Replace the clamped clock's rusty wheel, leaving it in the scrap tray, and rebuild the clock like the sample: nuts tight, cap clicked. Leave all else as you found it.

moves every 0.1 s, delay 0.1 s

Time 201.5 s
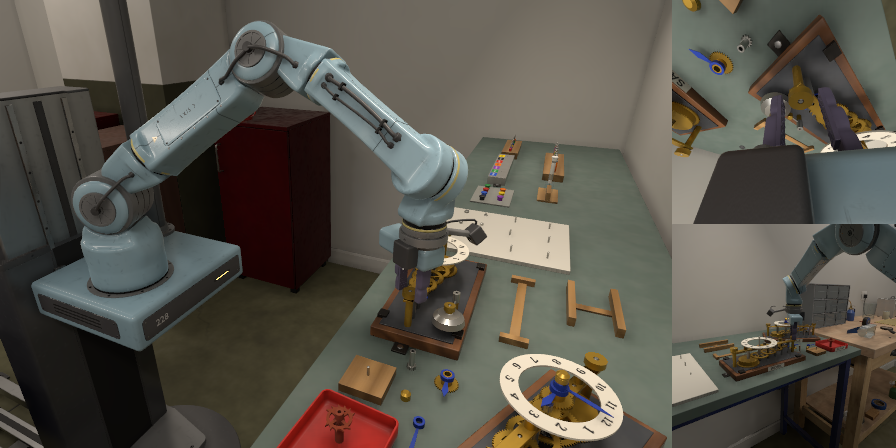C523 R534595393500600500438500579034e475511439

R504501507500443500500
R503501508500442501500
R501500508500441501500
R499500508500442500500
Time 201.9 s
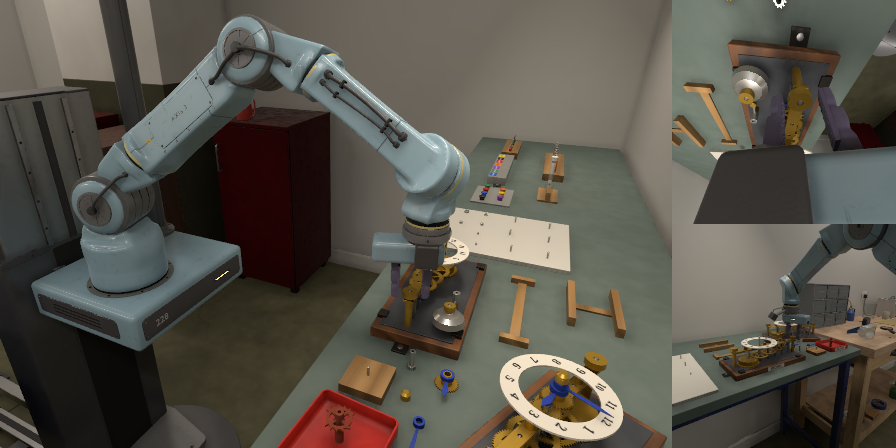C523 R535595396500600500400500503034e472508433

R497500508500443500500
R496500507500443501500
R494500505500442501500
R493500504500442501500
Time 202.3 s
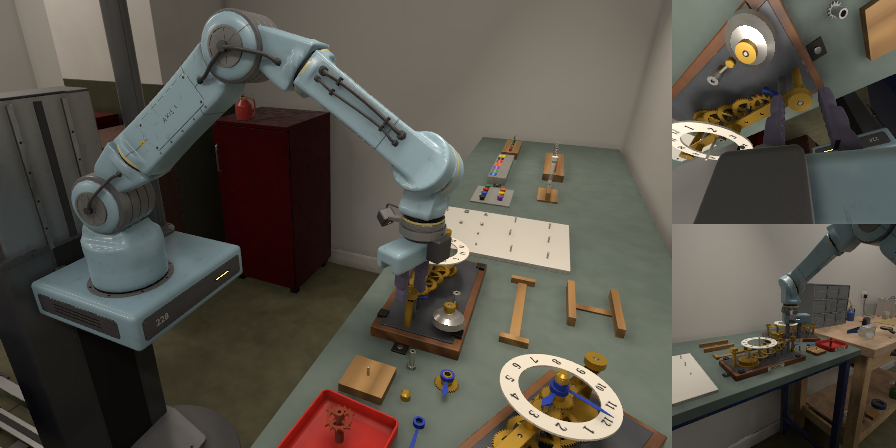C523 R534595399500600500433500426034e468505427

R493500503500442500500
R492501502500441500500
R492500499500443500500
R492500498500444500500
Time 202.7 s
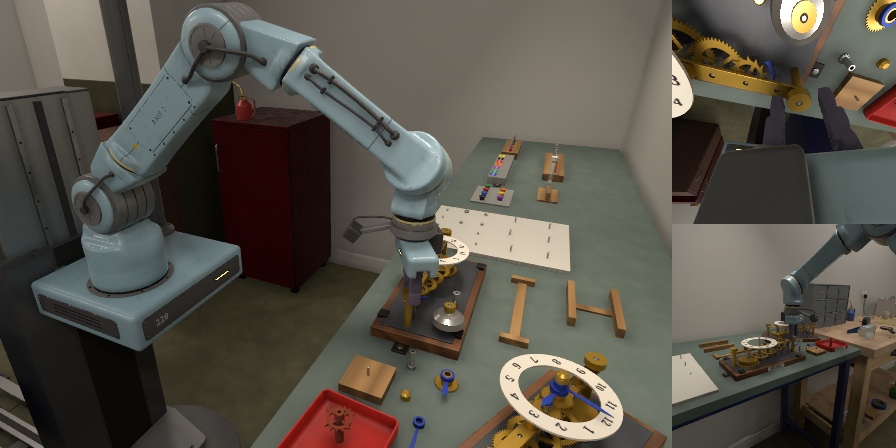C523 R531595400500600500514500401034e463503420

R493500496500444500500
R494500495500445501500
R496501494500445501500
R496501493500445500500
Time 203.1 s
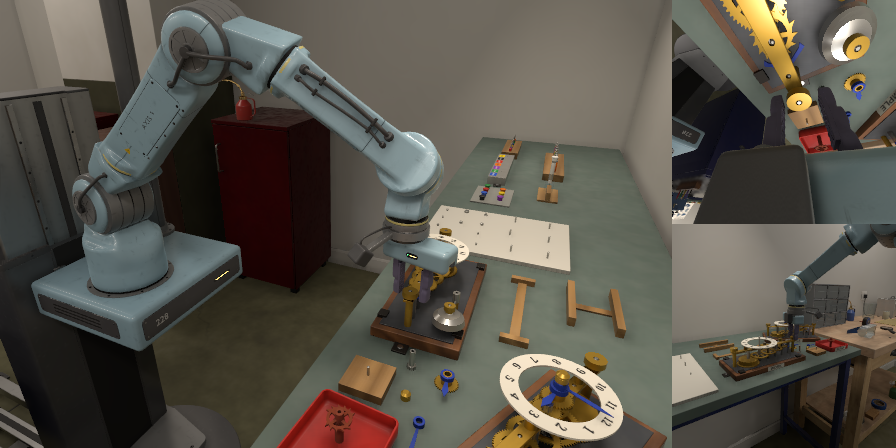C523 R528595398500600500583500444034e459503412

R498500493500446500500
R500500493500448500500
R502501495500461500500
R503500498500481500466
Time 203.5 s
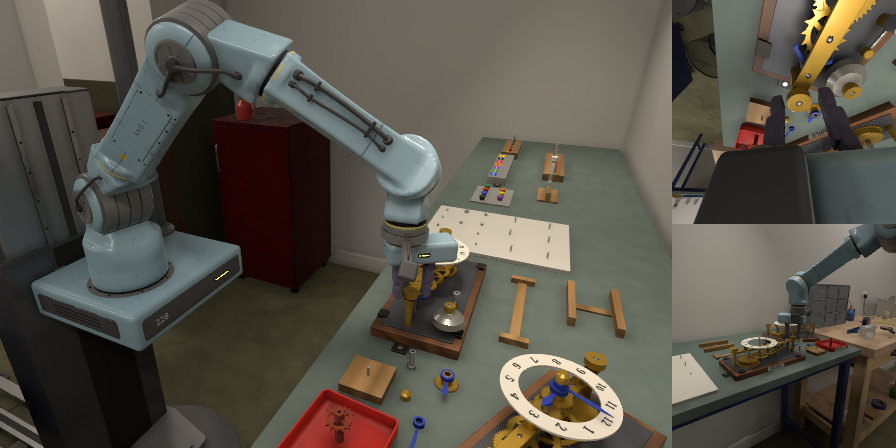C523 R527595396500600500598500519034e456505405

R503499501
R502500501
hold
hold
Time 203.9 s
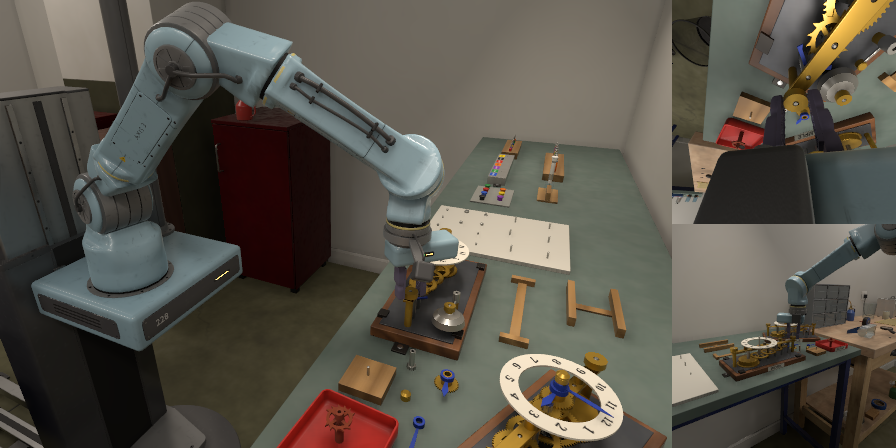C523 R528595395500600500596500528024e456506403

hold
hold
R500500501500514500500
R500500503500536500500
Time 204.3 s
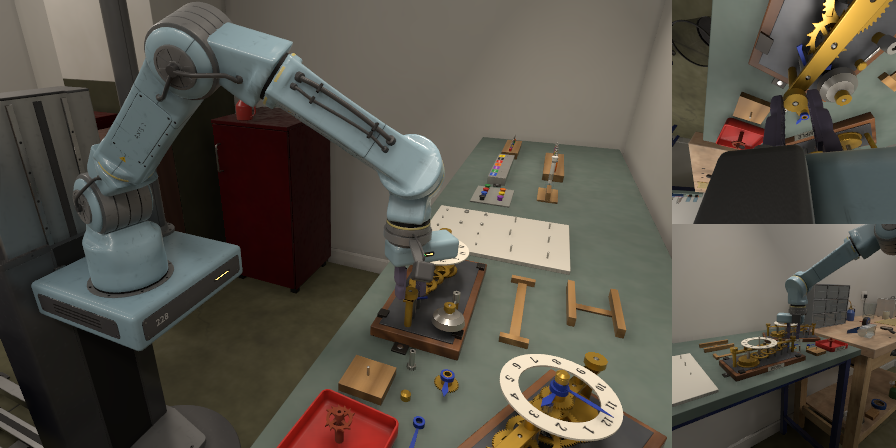C523 R528595396500600500597500526023e456506404

R501500505500550500500
R501500505500553500500
R503500505500554499500
R503500504500554499500
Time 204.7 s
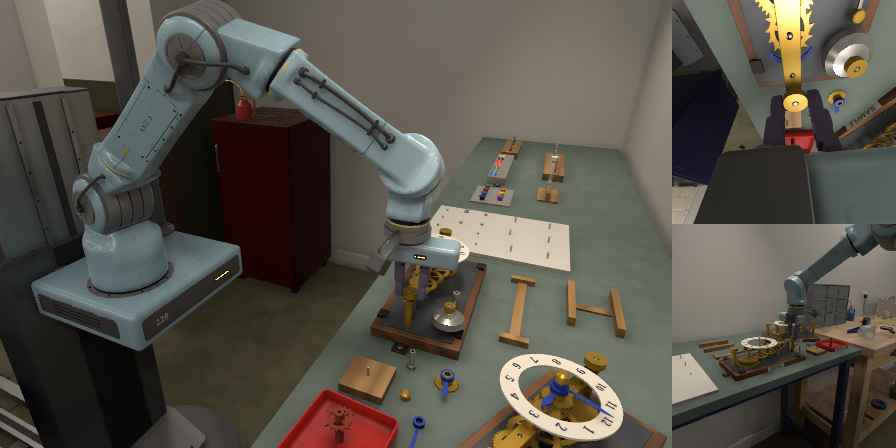C523 R529595398500600500589500455023e458504409

R504500503500554499500
R505500502499554500500
R506500501499555500500
R506500500500554499500
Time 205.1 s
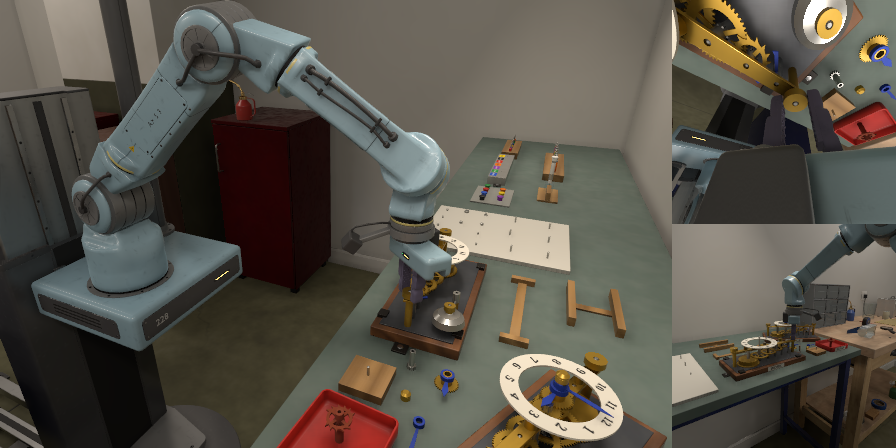C523 R530595399500600500528500404023e461503416

R506500499499553499500
R506499498499554500500
R505499497500554500500
R505499496499554499500
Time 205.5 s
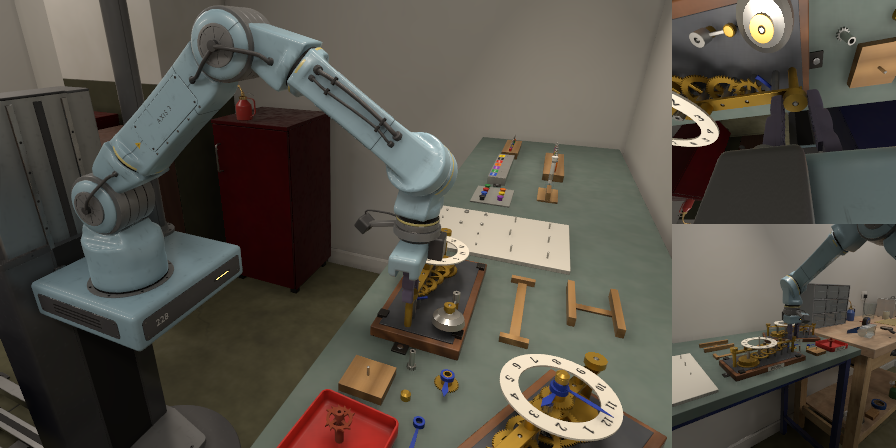C523 R533595399500600500451500413023e465504423

R504499495499554500500
R503499495500553500500
R502499494500554499500
R501499494500553499500
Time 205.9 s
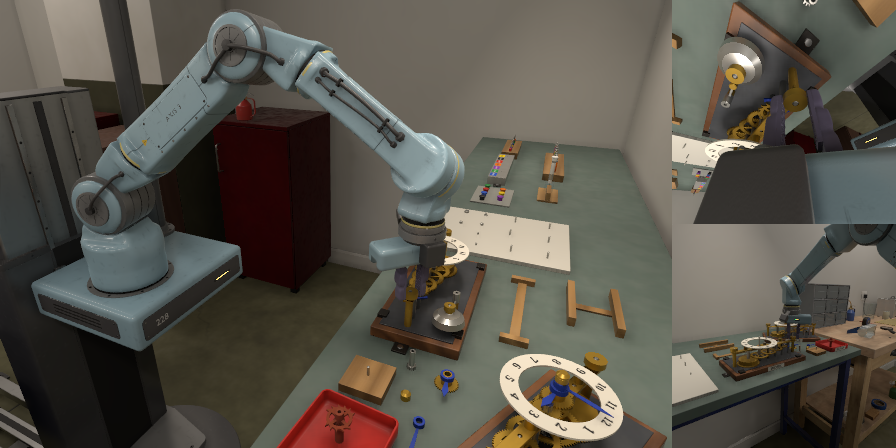C523 R534595397500600500403500476023e469506429

R500499494500553499500
R499499494500553499500
R498499495500554500500
R497498495499554500500
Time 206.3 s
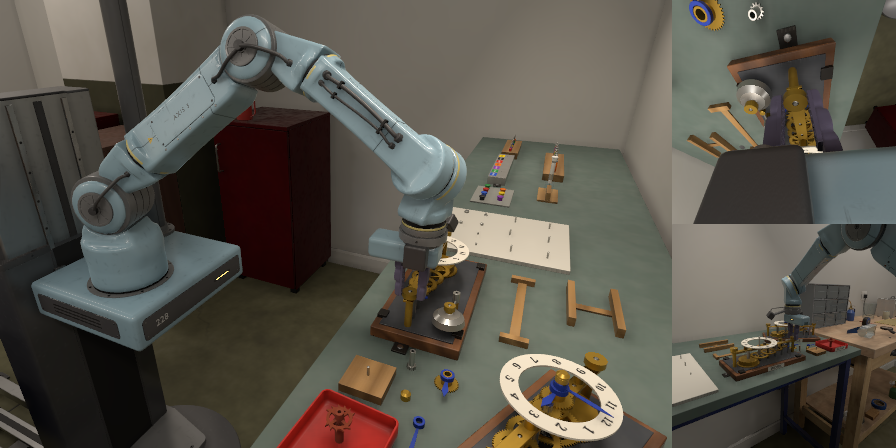C523 R534595395500600501415500552023e472508435

R496498496499554499500
R495498497500554499500
R496498498500541499500
R498498499500519500500
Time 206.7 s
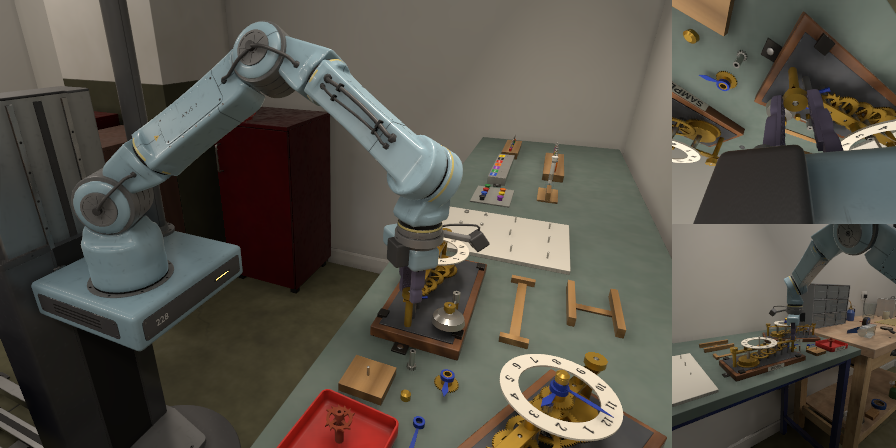C523 R532595393500600500476500597024e475511442

hold
hold
R500499500500501500511
hold
